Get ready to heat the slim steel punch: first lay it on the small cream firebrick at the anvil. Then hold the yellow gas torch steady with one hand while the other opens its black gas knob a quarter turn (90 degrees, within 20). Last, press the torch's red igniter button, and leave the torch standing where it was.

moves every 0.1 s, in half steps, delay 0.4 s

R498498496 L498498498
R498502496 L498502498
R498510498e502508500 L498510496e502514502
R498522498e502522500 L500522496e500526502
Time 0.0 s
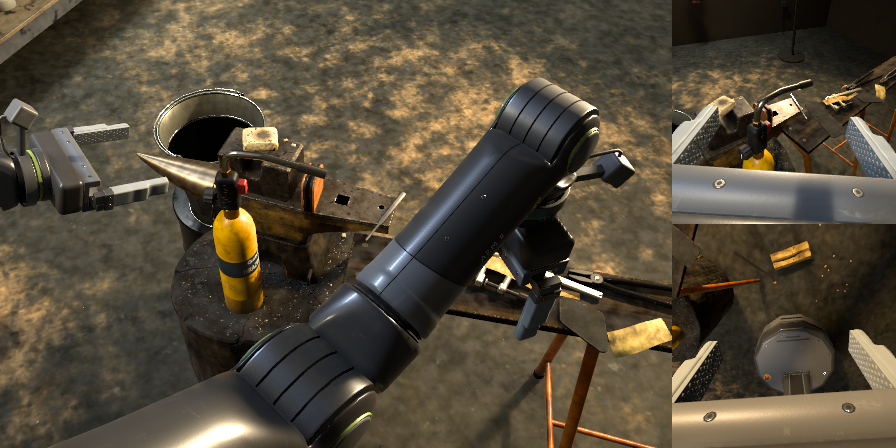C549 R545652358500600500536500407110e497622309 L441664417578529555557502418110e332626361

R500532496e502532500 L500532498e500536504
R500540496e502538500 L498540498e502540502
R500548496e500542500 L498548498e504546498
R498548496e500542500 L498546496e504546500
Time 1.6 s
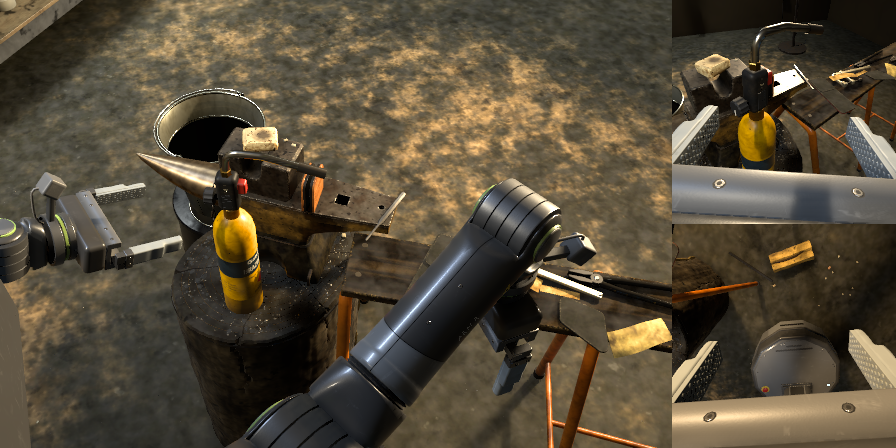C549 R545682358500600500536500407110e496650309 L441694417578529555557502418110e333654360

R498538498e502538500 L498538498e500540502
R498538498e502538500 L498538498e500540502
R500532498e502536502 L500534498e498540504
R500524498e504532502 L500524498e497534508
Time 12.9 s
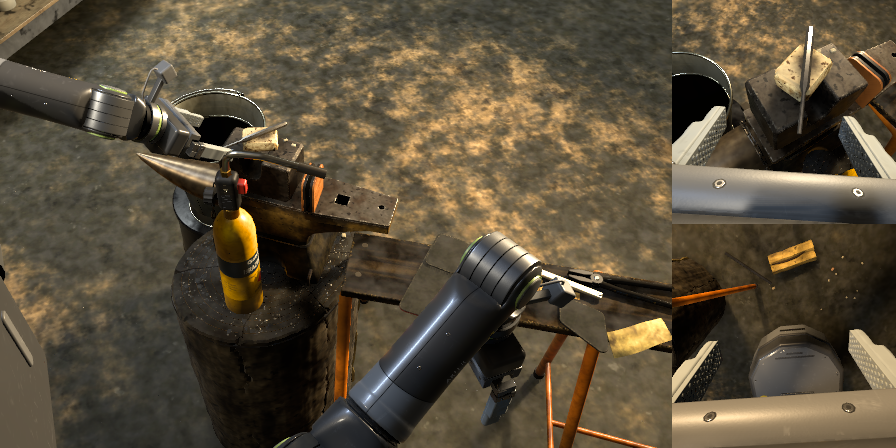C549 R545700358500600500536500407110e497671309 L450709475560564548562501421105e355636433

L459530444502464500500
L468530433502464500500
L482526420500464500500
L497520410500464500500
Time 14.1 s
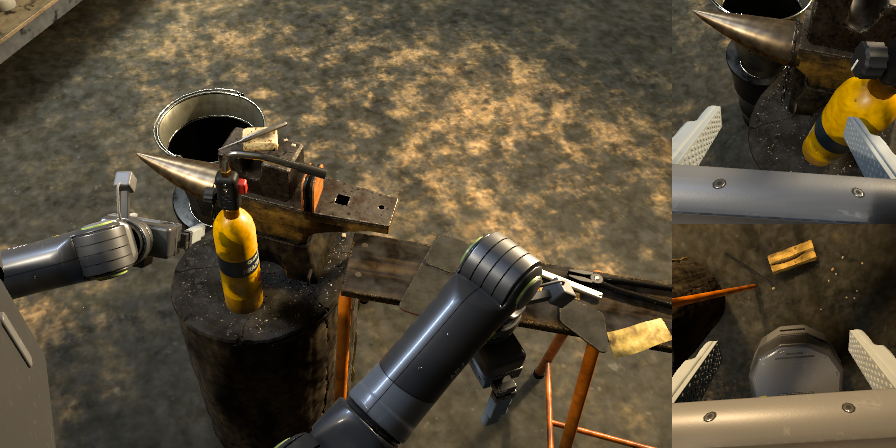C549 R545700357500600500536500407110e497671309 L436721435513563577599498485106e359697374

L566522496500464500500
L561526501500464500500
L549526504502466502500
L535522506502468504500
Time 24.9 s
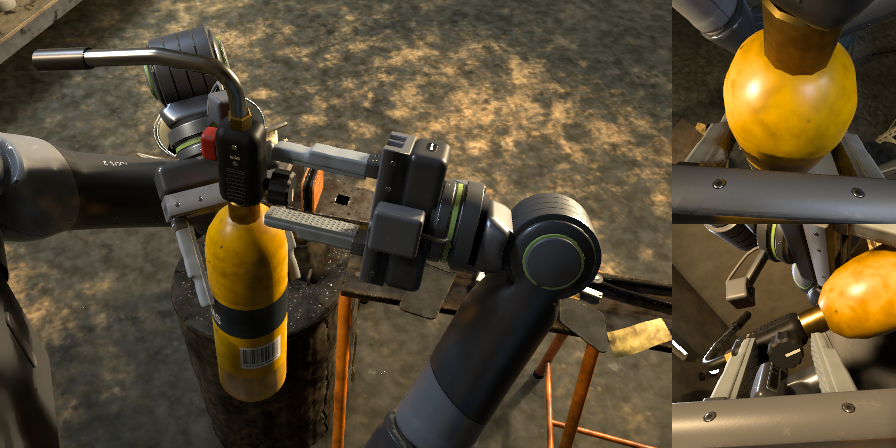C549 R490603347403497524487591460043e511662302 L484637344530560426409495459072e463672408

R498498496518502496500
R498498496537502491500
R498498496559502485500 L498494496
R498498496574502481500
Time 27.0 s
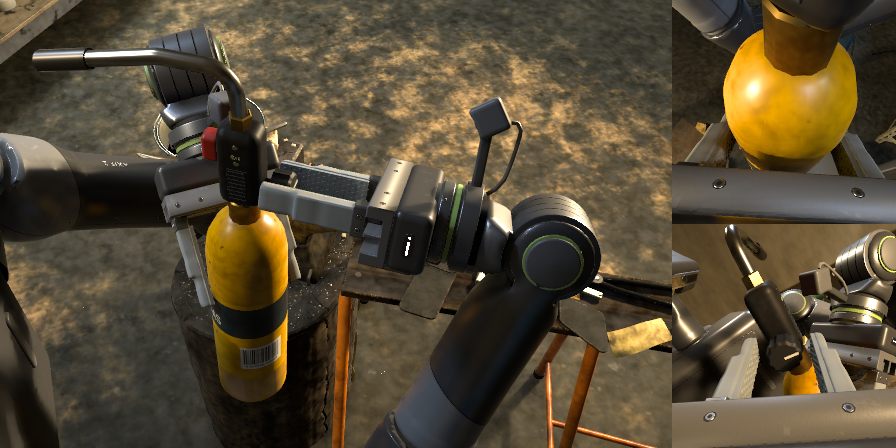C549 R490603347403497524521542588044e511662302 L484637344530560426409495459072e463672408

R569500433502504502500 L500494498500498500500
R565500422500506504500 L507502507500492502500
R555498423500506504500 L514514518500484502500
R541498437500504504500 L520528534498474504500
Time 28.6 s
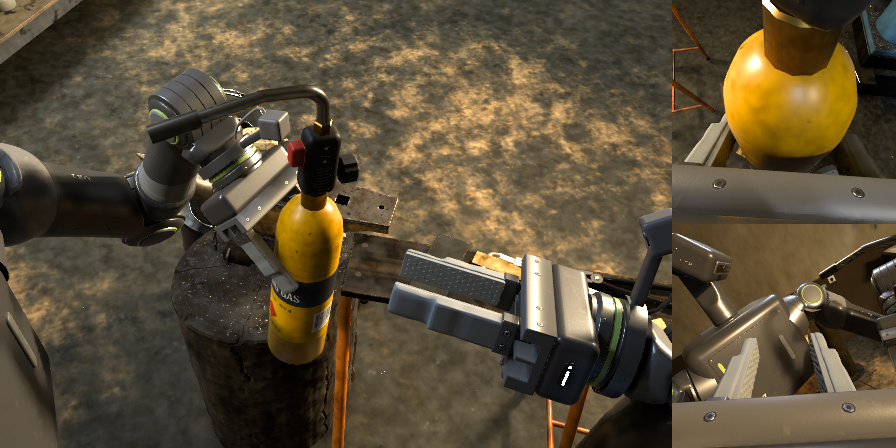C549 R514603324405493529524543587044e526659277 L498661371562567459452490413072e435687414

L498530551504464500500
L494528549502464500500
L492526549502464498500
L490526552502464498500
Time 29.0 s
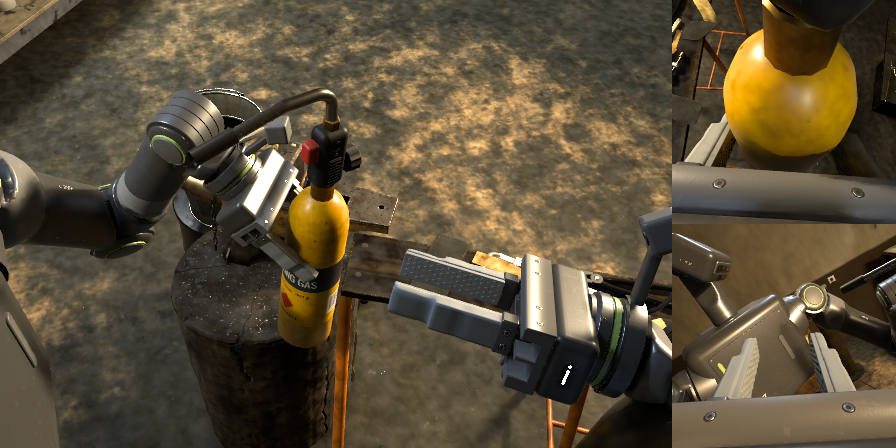C549 R514603324405493529524543587044e526659277 L499671384570568478478492403072e423692412

L488526550502462500500
L486524548502462500500
L483524546502464500500
L479524547502464500500
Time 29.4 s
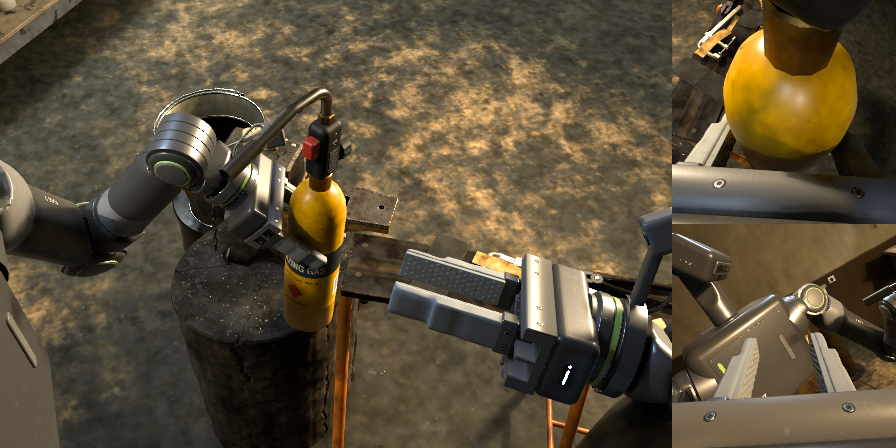C549 R514603324405493529524543587044e526659277 L499679396573568500505494400072e414697408

L477522545502464498500
L475522543502464498500
L475524541502464500500
L473524540500462500500
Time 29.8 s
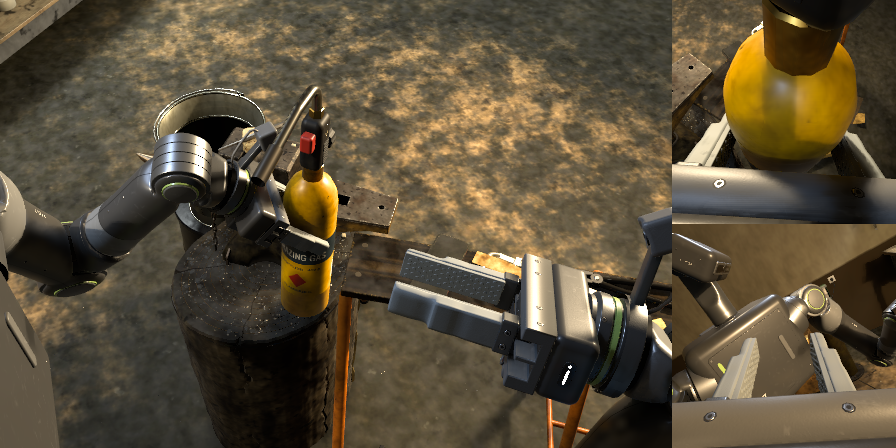C549 R514603324405493529524543587044e526659277 L496687408570568521533495406072e407701402

L472524538500462500500
L470524534502464502500
L468524532502464502500
L467526530500464500500
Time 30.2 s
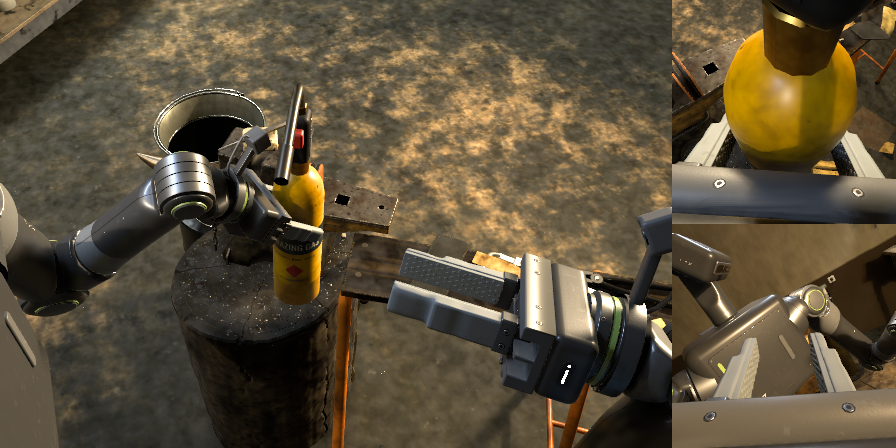C549 R514603324405493529524543587044e526659277 L491694419561568540558496418072e402704395

L467528530500464500500
L467526526500462500500
L467526524502462502500
L468528520502464502500
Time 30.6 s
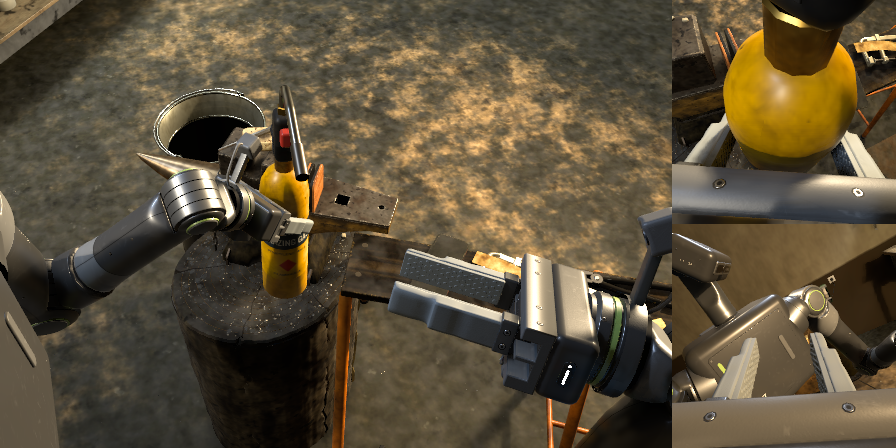C549 R514603324405493529524543587044e526659277 L485702428546569556578498438072e400706389

L468528518500464500500
L468528516500464500500
L469530514502462502500
L471530512502462502500
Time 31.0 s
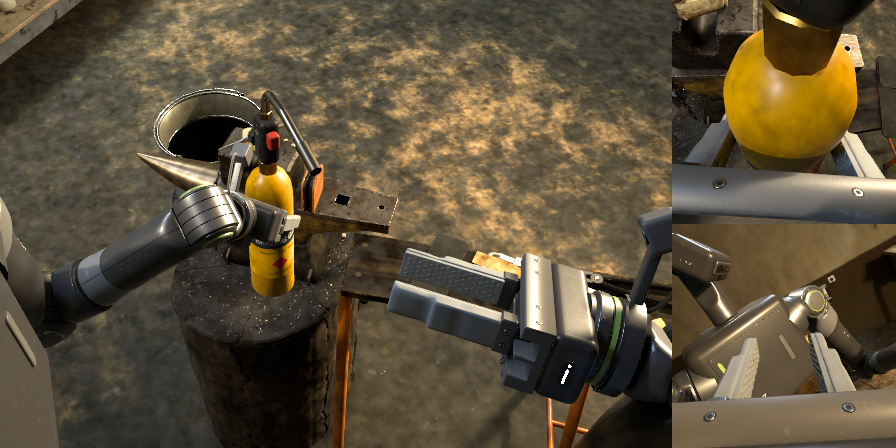C549 R514603324405493529524543587044e526659277 L478711435528569566592499462072e399707384

L473528509502464502500
L473528509502464502500
L473528509504464502500
L475526507506464501500
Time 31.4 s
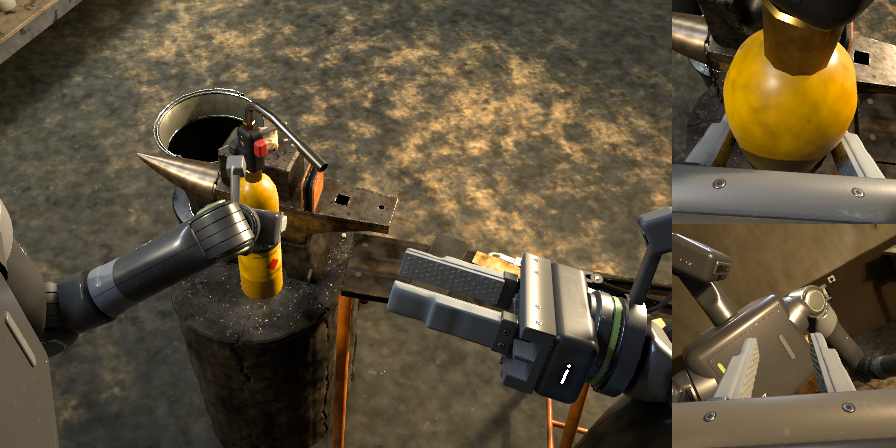C549 R514603324405493529524543587044e526659277 L471720439508569572599500489072e401708381

L476524505504464502500
L478524505504464502500
L479524507508464501500
L480526504508468501500
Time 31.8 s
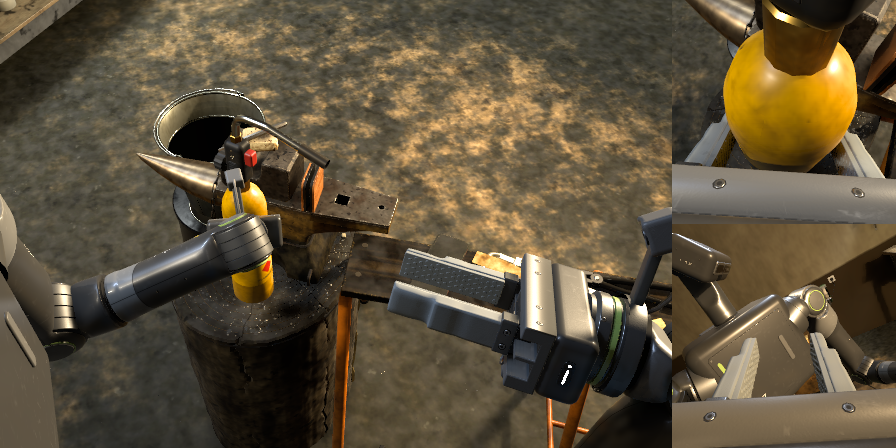C549 R514603324405493529524543587044e526659277 L465728443487568572599501517072e404709380

L482526504506472503500
L488528499502484502500
L498528496502494500500
L499520494
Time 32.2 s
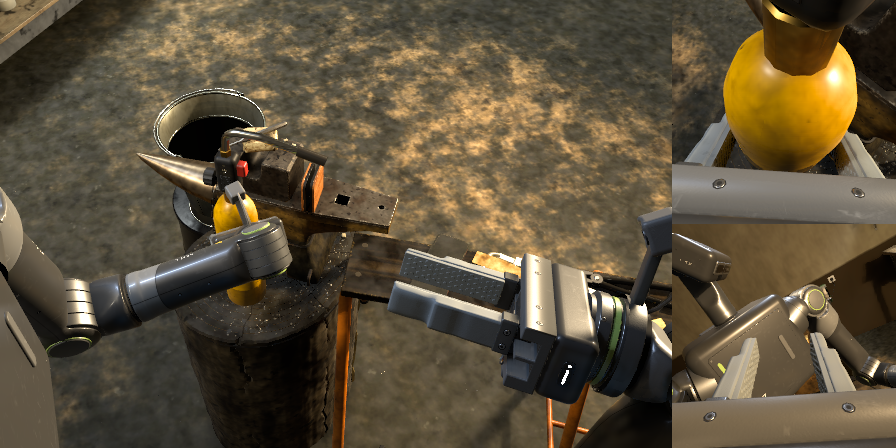C549 R514603324405493529524543587044e526659277 L460736445467564569590500543072e409708382

L498514496502500502533
L500508498
L500502496
L500500496
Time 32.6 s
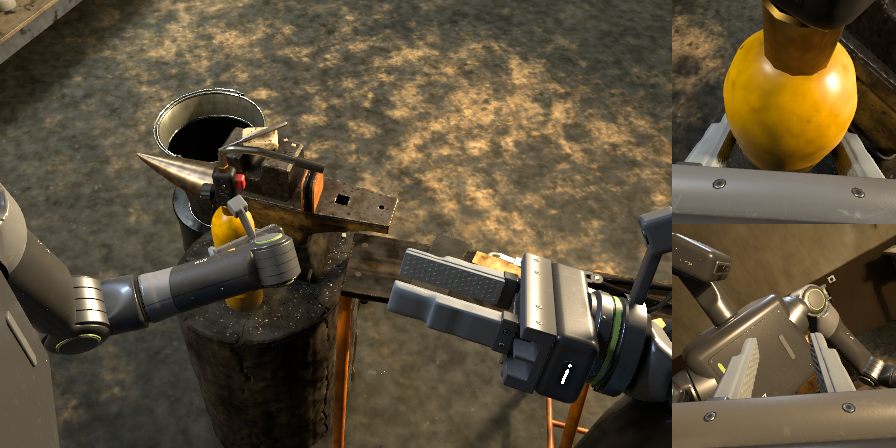C549 R514603325405493529524543587044e526659277 L458744446459563566585500553072e412708383

hold
hold
hold
hold
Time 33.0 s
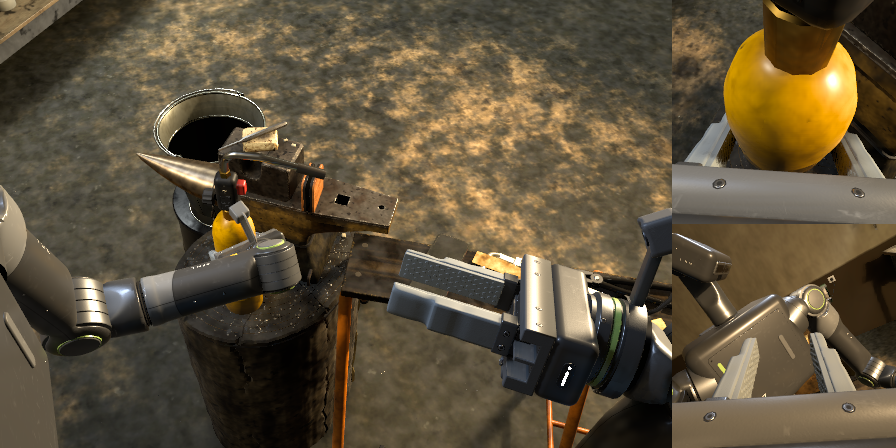C549 R514603324405493529524542587044e526659277 L458746446459562567585500553075e413708382

hold
hold
L501480494498508500500
L505462489498518500500
L504440485498526500500
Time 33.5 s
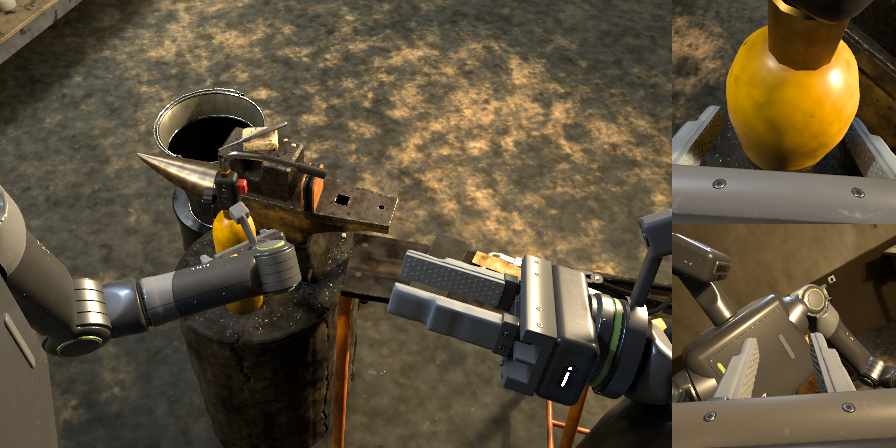C549 R514603324405493529524543587044e526659277 L459746446459562567585500553105e413708382

L502424486500532500500
L497414488500534500500
L493412495502536500500
L494414503502536500500
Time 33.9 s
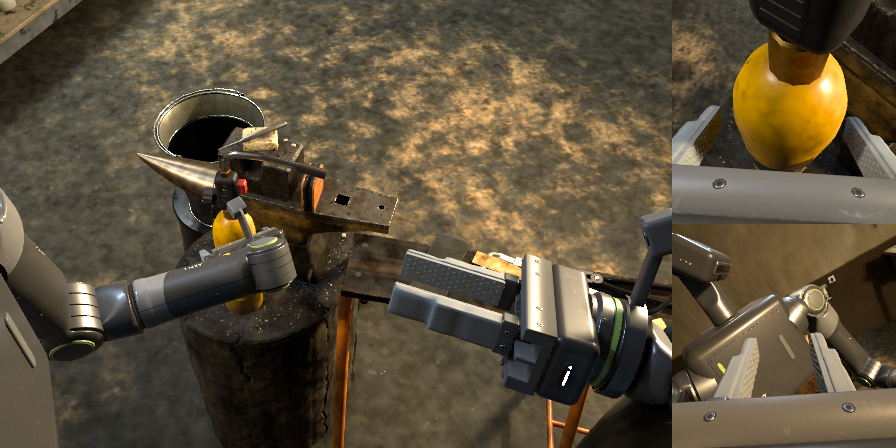C549 R514603324405493529524543587044e526659277 L459741444465563569589501545105e411708381

L499418506502536500500
L503428512502534500500
L508440513502530500460
L507456509502524500460
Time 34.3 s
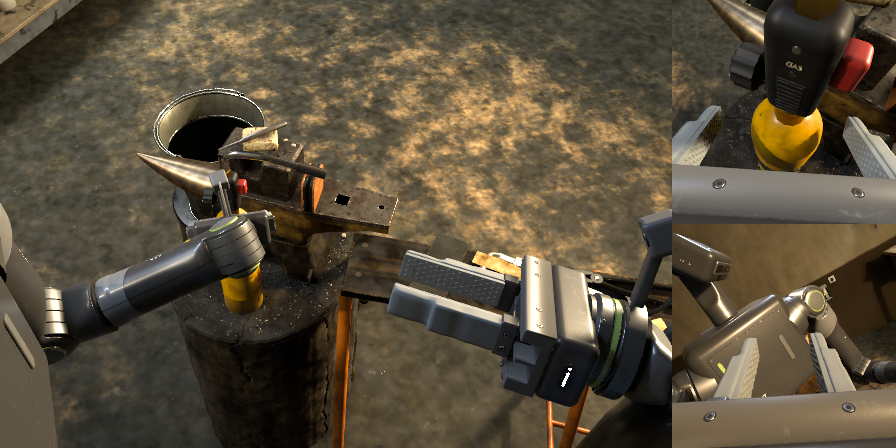C549 R514603324405493529524542587044e526659277 L459722442485563576598500519105e401709378

L505470505502518500460
L502484502
L502494500500502500460
L500496498500500500460
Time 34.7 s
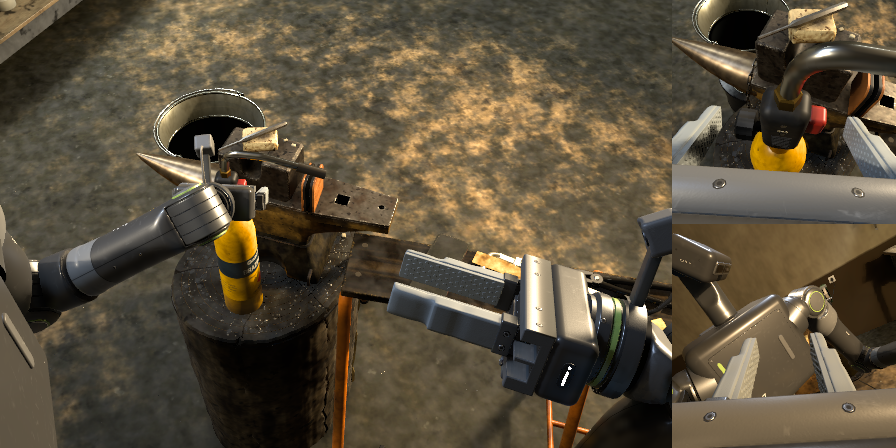C549 R514603324405493529524543587044e526659277 L460708445504562578600500495105e394706388

L500498498502500500460
L498498498502500500460
L498498498500500500490
L500498498500500500490
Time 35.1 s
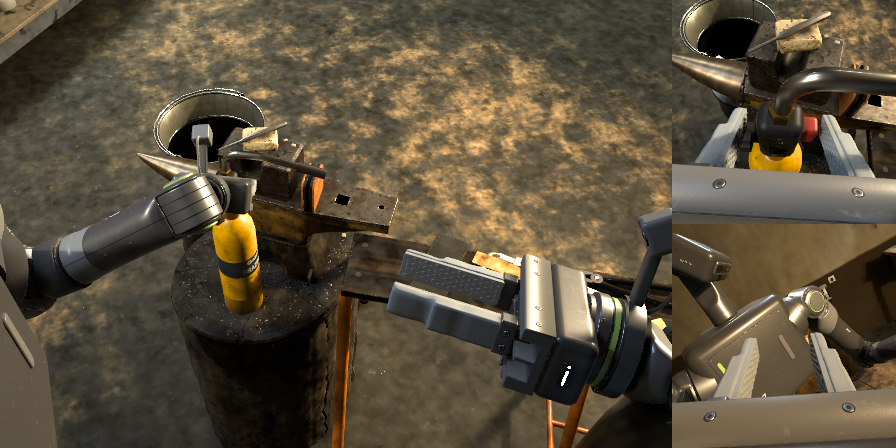C549 R514603324405493529524543587044e526659277 L461705445509562578599500489055e391704393

L500498498500500500490
hold
L500498498500500500530
hold
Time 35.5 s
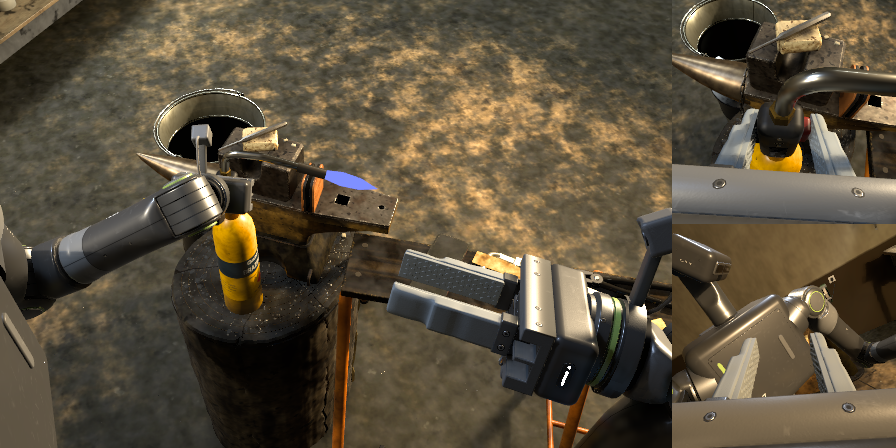C549 R514603324405493529524543587044e526659277 L461705445509561578599500489042e391704393

hold
hold
hold
hold
L497498494
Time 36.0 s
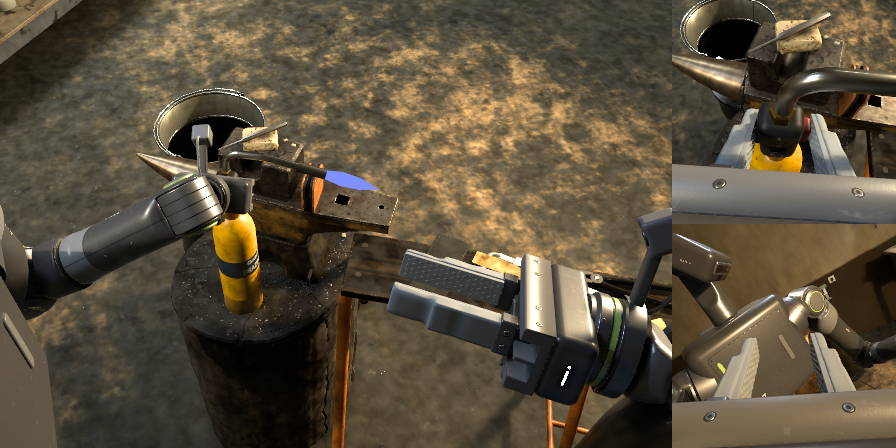C549 R514603324405493529524543587044e526659277 L461705445509561578599500489049e391704393

L494498481495498495500
L491500463489498491500
L504502447482498486500
L521502437478496481500
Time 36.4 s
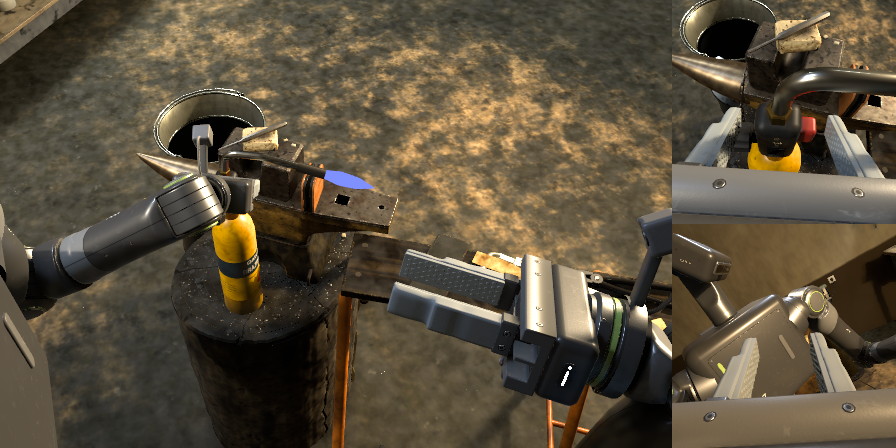C549 R514603324405493529524543587044e526659277 L461705445509562578599500489072e391704393

L541502437475496479500
L553504437475498479500
L557502439478498481500
L554500443480498482500
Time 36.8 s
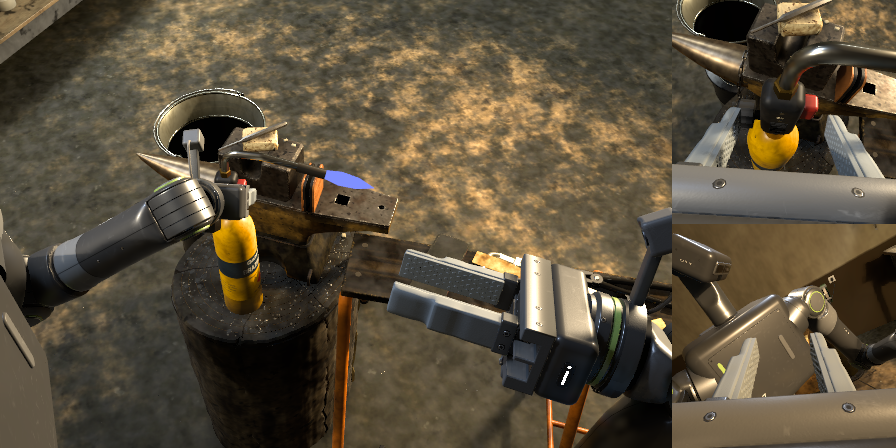C549 R514603324405493529524543587044e526659277 L461705438512567573599493490072e391705389

L541498455484500486500
L526498469489500489500
L512498484493500493500
hold
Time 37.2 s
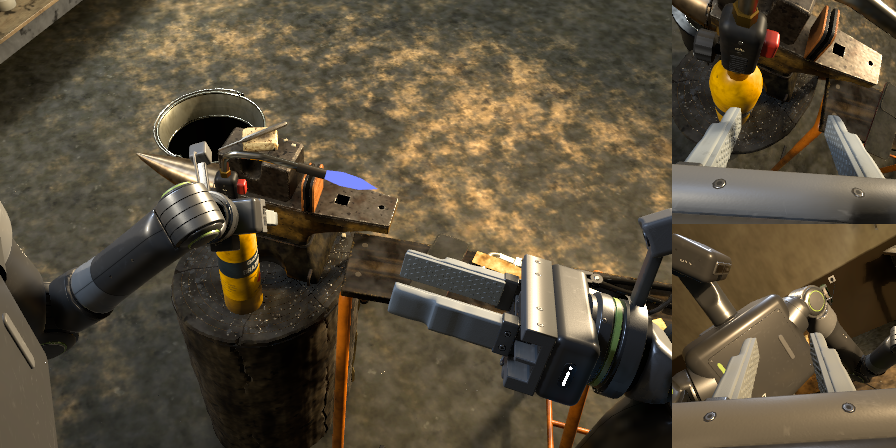C549 R514603324405493529524543587044e526659277 L472706425522576561597476495072e403709379

hold
hold
hold
hold
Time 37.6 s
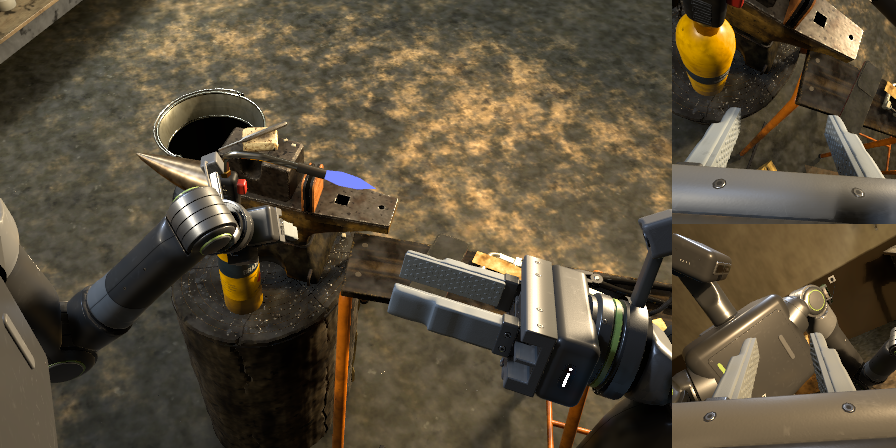C549 R514603324405493529524542587044e526659277 L478706418528580553595467498072e409710373

L498500500
hold
hold
hold
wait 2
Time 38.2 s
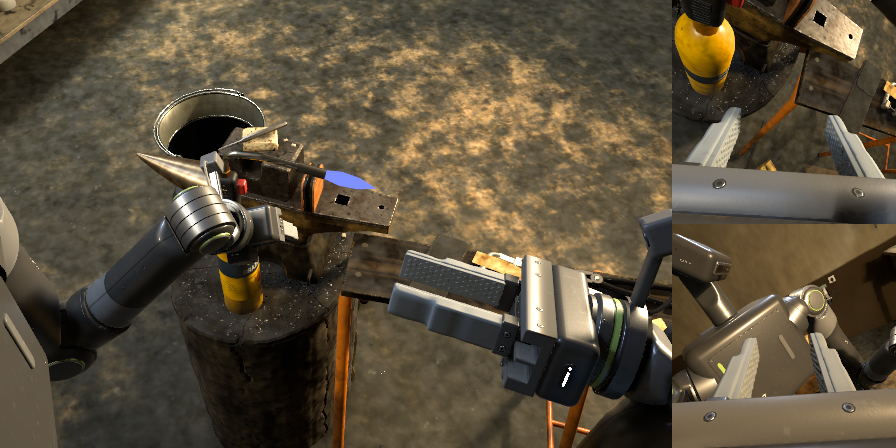C549 R514603324405493529524542587044e526659277 L478706418528580553595467498072e409710374

hold
hold
hold
hold
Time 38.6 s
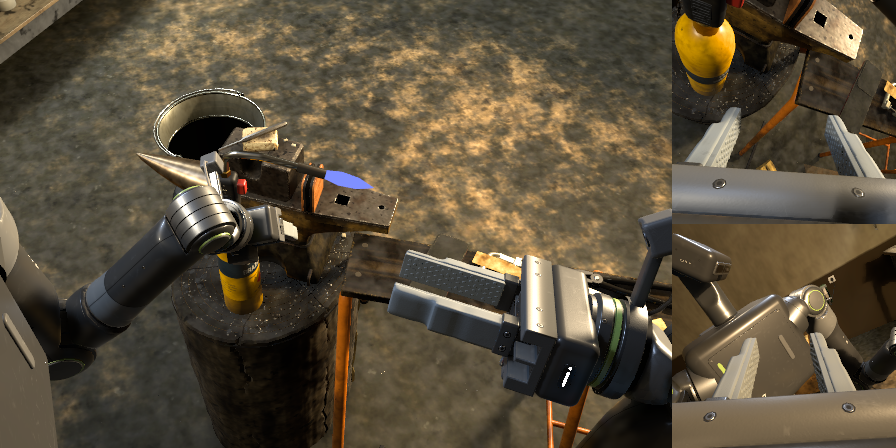C549 R514603324405493529524542587044e526659277 L478706418528580553595467498072e408710374

hold
hold
hold
hold
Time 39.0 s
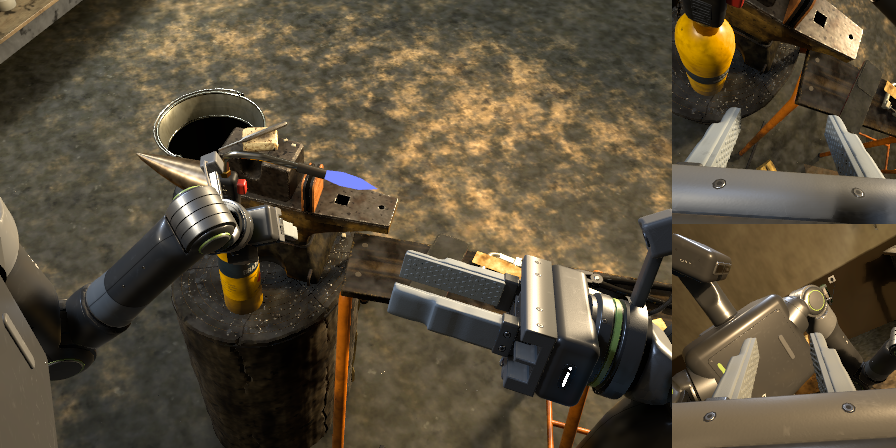C549 R514603324405493529524542587044e526659277 L478706418528580553595467498072e408710374

done
